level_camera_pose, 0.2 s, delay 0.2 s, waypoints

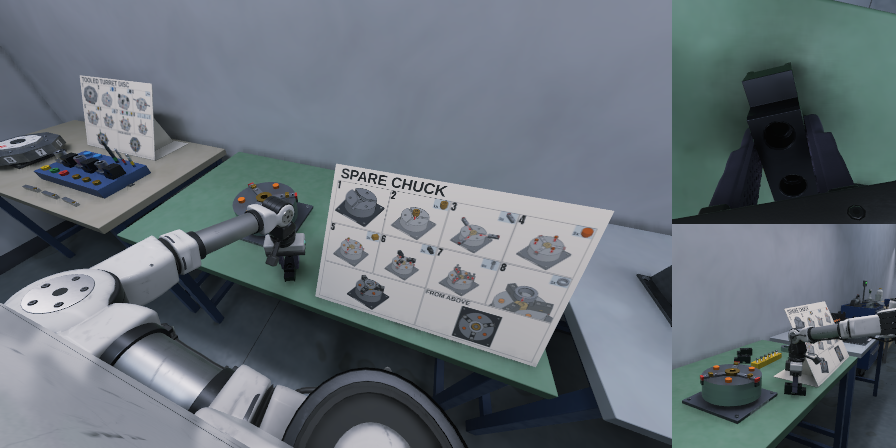R -145 588 422, 0 100 0, -100 0 -6, 32. Base. Camera 614, 0 70 72, 100 0 0
R464647355500600500400500494032 B500500500

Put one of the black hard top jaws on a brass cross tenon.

R464637355500600500400500495000
